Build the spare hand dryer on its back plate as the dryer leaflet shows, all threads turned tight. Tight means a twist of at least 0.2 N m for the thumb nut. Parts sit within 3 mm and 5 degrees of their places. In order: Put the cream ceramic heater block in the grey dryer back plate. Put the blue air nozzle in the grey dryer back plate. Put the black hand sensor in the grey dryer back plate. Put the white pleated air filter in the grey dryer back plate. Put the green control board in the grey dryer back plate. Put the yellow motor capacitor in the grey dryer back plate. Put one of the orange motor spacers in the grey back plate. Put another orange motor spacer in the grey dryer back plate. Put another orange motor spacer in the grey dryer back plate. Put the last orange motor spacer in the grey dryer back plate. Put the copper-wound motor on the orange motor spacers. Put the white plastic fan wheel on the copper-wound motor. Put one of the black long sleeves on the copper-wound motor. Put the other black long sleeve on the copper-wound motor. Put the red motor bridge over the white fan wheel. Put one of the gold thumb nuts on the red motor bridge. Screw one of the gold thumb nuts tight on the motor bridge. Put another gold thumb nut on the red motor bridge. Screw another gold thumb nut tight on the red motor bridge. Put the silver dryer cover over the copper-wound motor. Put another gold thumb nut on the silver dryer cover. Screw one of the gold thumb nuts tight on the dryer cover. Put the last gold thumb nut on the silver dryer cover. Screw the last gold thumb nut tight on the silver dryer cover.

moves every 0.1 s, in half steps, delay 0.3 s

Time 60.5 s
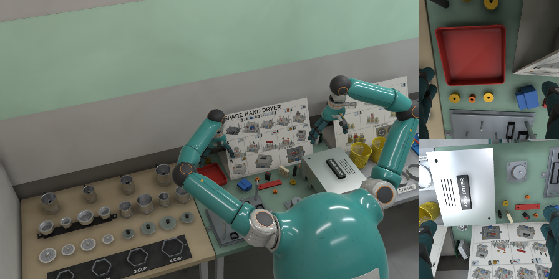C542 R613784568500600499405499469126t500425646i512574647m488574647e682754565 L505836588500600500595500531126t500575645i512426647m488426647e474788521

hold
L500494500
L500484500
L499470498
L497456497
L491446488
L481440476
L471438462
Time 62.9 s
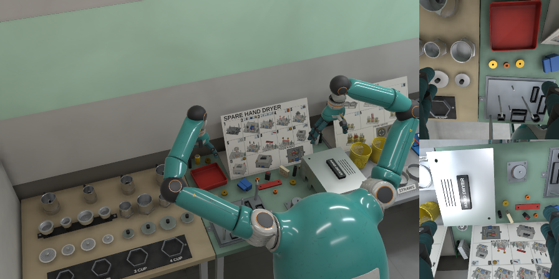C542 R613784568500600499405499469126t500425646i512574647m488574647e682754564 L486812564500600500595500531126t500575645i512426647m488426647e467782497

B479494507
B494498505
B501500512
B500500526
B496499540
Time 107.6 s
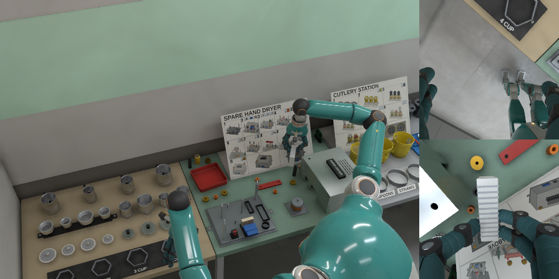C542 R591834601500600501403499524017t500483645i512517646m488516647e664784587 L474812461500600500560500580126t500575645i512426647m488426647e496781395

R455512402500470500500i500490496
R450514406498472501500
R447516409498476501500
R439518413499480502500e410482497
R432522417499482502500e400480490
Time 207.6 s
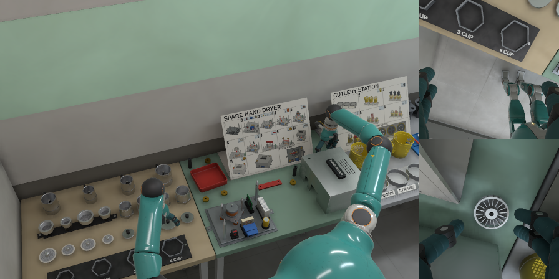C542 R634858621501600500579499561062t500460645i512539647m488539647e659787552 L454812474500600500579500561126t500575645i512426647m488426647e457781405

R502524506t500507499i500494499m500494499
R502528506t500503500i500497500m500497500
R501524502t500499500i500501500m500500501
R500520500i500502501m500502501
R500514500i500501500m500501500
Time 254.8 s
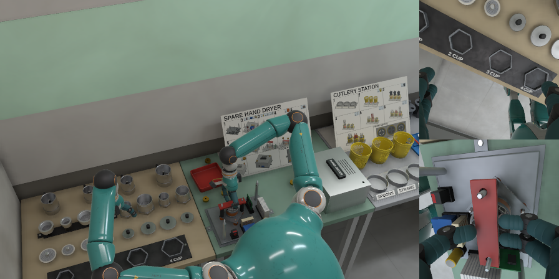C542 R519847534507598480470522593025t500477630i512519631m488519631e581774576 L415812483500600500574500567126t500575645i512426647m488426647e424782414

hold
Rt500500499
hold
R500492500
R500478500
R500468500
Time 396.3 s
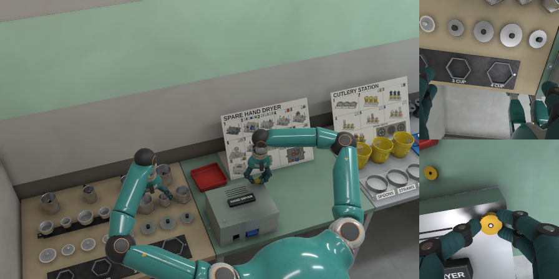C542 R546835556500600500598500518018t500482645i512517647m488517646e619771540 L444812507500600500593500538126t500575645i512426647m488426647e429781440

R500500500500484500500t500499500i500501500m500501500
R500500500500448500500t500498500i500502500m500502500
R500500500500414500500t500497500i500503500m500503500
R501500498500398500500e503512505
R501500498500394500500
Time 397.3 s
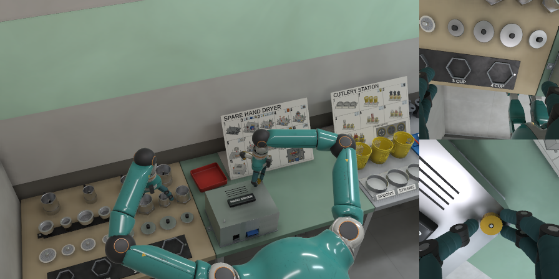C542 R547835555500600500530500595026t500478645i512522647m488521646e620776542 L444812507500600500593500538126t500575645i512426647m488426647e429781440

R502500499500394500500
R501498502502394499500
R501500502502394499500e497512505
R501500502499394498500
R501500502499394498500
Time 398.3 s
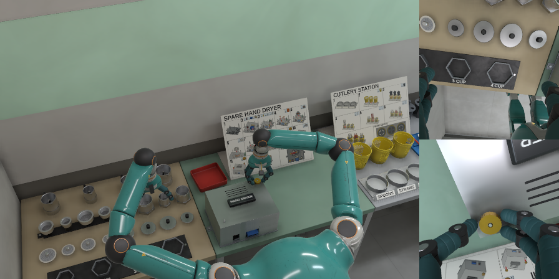C542 R547835556500600500401500486027t500477645i512522647m488521646e620783545 L444812507500600500593500538126t500575645i512426647m488426647e429781440

R498498501500394500500
R498500501502394499500
R498502501502394499500e495510503
R498500501500394500500
R498500501500394500500e497508503
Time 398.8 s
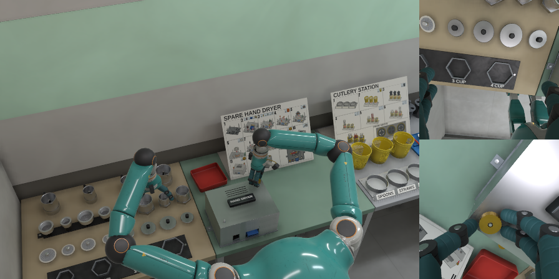C542 R547835556500600500459500409027t500477645i512522647m488521646e620787546 L444812507500600500593500538126t500575645i512426647m488426647e429781440

R499502498500394500500
R498498499500392500500
R498500499500394500500e497510503
R499500498500402500500
R500500500502438499500
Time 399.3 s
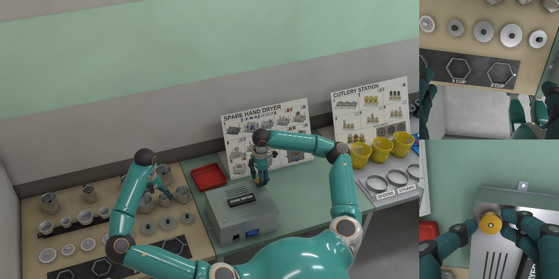C542 R546835556500600500556500417027t500477645i512522647m488521646e619790547 L444812507500600500593500538126t500575645i512426647m488426647e429781440

hold
R500500500500498500500
hold
hold
R500500500500500500500
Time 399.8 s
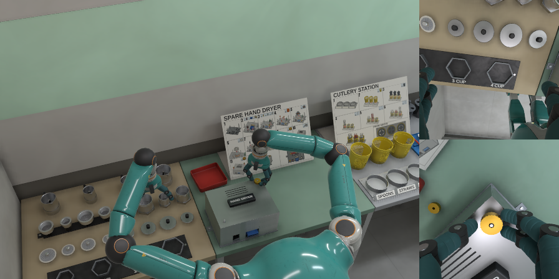C542 R546835556500600500592500461027t500477645i512522647m488521646e618792548 L444812507500600500593500538126t500575645i512426647m488426647e429782440

R500500500500502500500t500504500i500494499m500496500
R500500500500506500500
R500500500500510500500t500504500i500494499m500496500
R500500500500510500500t500504500i500499500m500501500
R500500500500532500500t500505498i500495499m500496499e501490498
R500500500500570500500t500518492i500485495m500486495
R501500502500596500500t500529484i500476489m500476490
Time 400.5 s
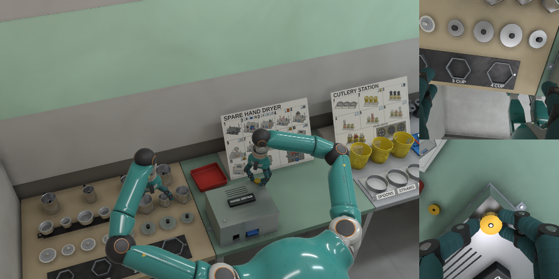C542 R546835556500600500590500457021t500480645i512519647m488519647e618792548 L444812507500600500593500538126t500575645i512426647m488426647e429782440

R500500500498604501500i500476489
R500500500500606500500t500529484i500476489m500477490e506488498
R500498500500606500500t500529483i500476488m500476489
R499498498500606500500e505486495
R499498498501606502500
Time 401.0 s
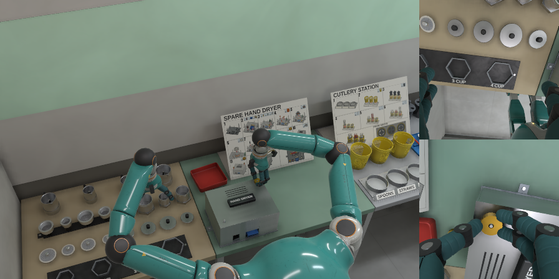C542 R547835556500600500544500410016t500484644i512516646m488517646e619790547 L444812507500600500593500538126t500575645i512426647m488426647e429781440

R499498498500606500500
R499498498500604500500e503484495
R499498498500604500500
R499498498500606500500
R498498499500606500500e499488496
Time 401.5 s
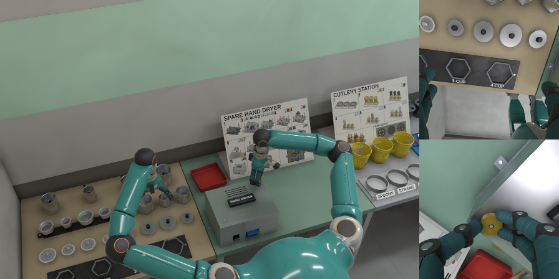C542 R547835556500600500448500415015t500484644i512516646m488517646e620787546 L444812507500600500593500538126t500575645i512426647m488426647e429781440

R498498499501606502500
R498498499501606502500e503486495
R498498499500606500500
R498498501500606500500e500482494
R498498501500606500500
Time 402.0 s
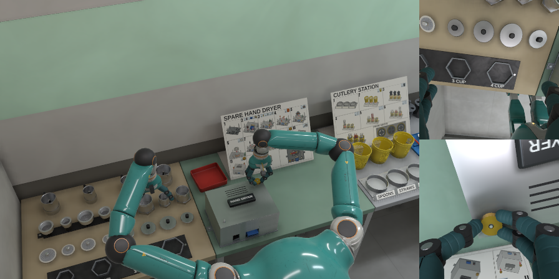C542 R547835556500600500400500497015t500484644i512516646m488517646e621784545 L444812507500600500593500538126t500575645i512426647m488426647e429781440

R498498501500606500500
R498498501500606500500e498484494
R498498501500582500500
R500500500500542500500
hold
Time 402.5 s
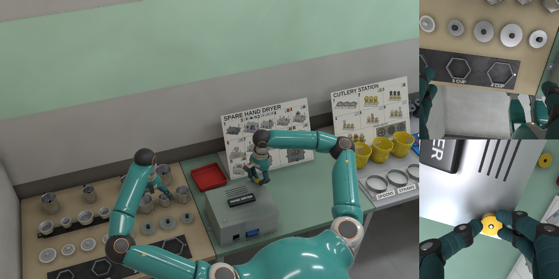C542 R547835555500600500444500583015t500484644i512516646m488517646e620780544 L444812507500600500593500538126t500575645i512426647m488426647e429781440

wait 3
R502498501
hold
hold
Rt500515493i500488495m500487495
Rt500500501i500499500m500499500
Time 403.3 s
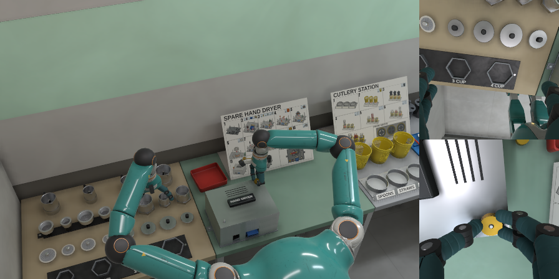C542 R547835555500600500478500597015t500484644i512516646m488517646e620778543 L444812507500600500593500538126t500575645i512426647m488426647e429781440

Rt500499500i500501500m500501500
Rt500498500i500503500m500502500
Rt500497499i500503500m500503500
Rt500494500i500506500m500506500
Rt500494500i500507500
Rt500495501
R500498500i500503500
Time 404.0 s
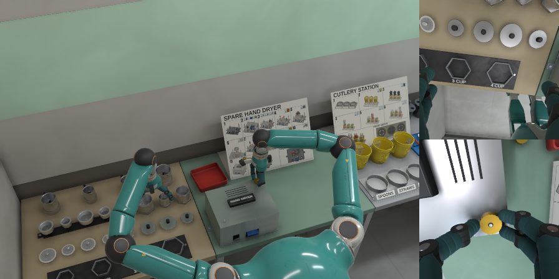C542 R547835555500600500479500598023t500479644i512520646m488521646e620778543 L444812507500600500593500538126t500575645i512426647m488426647e429781440

hold
hold
hold
R500486500
R498460501
R479452506500518500500
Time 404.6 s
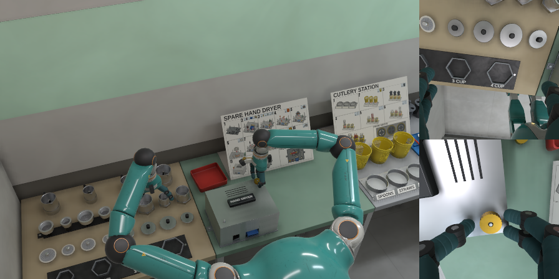C542 R547835555500600500479500598035t500474645i512526646m488525646e620778543 L444812507500600500593500538126t500575645i512426647m488426647e429781440

R448468516500548500500
R427488522498572501500e424482494
R424500525498584501500
R424504525500588500500
R425510522502590499500
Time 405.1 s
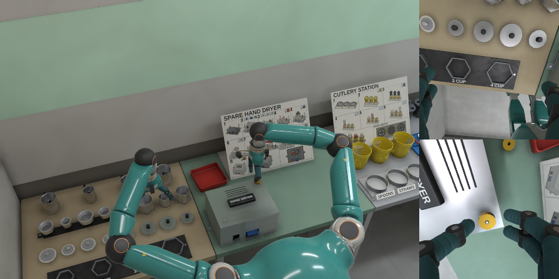C542 R544827557500600500489500599035t500474645i512526646m488525646e614775543 L444812507500600500593500538126t500575645i512426647m488426647e429781440

R429522521502590499500
R435540520500588500500
R450562515501566502500e449526495
R468586511502532501500e470536504
R483592505e486540510
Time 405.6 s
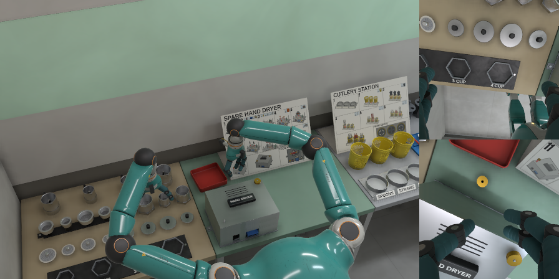C542 R521829564501600500571500570035t500474645i512526646m488525646e591775540 L444812507500600500593500538126t500575645i512426647m488426647e429781440

R492586502500500500500e495538512
R498568501e496530509
R499554498
R500534500
hold
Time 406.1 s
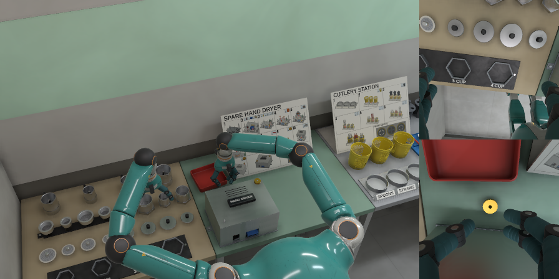C542 R513850567500600500589500545035t500474645i512526646m488525646e582785541 L444812507500600500593500538126t500575645i512426647m488426647e429781440

R500502500
hold
hold
R502512499501500502500t500502500i500499500m500499500
R502524499t500507498i500495499m500495499
R502528499t500502500i500499500m500499500
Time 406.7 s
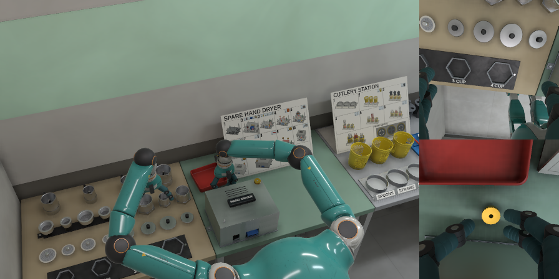C542 R513859566500600500589500546035t500474645i512526646m488525646e582789542 L444812507500600500593500538126t500575645i512426647m488426647e429781440

R500524500t500508498i500494499m500494499
R500520500t500497501i500501501m500501501
R500516500i500501501
hold
R500502500
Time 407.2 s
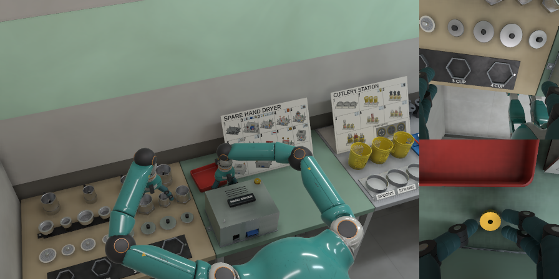C542 R513864566499600500589500546027t500478644i512523646m488522646e583791543 L444812507500600500593500538126t500575645i512426647m488426647e429781440

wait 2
Rt500504500i500495500m500495500
hold
Rt500505500i500495500m500495500
Rt500504500i500495500m500495500
Rt500504500i500495500m500495500
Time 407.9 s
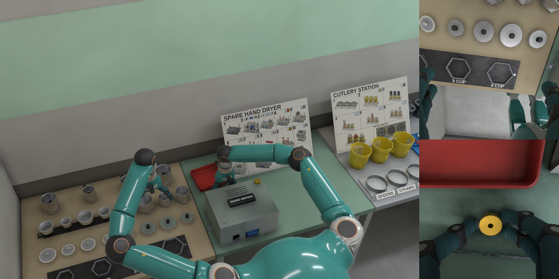C542 R513866566499600500589500546029t500476645i512523647m488522647e583792543 L444812507500600500593500538126t500575645i512426647m488426647e429781440

Rt500499500i500499500m500498500
Rt500505499i500497499m500497499
Rt500510496i500493497m500494497
Rt500514494i500491496m500491496
Rt500513495
Ri500490497m500490497
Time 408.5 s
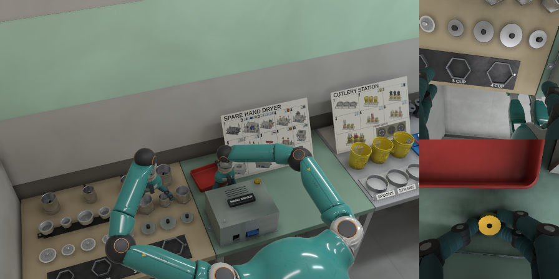C542 R513866566499600500589500546019t500480646i512517647m488517647e583792543 L444812507500600500593500538126t500575645i512426647m488426647e429781440

hold
hold
R500472500
R498442499500498500500
R498418499501490502500e504458491
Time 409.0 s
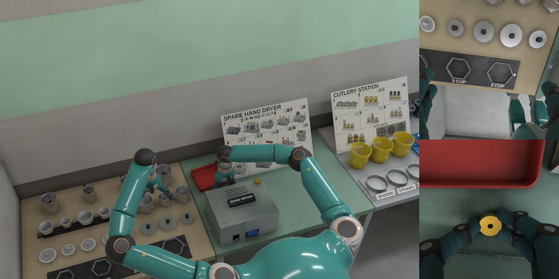C542 R513866566499600500589501546017t500482645i512517646m488516646e583792543 L444812507500600500593500538126t500575645i512426647m488426647e429781440

R500412500500478500500e501458487
R500428500502450499500e501468489
R500450500502422499500
R500456500500408500500
R499460498499406498500
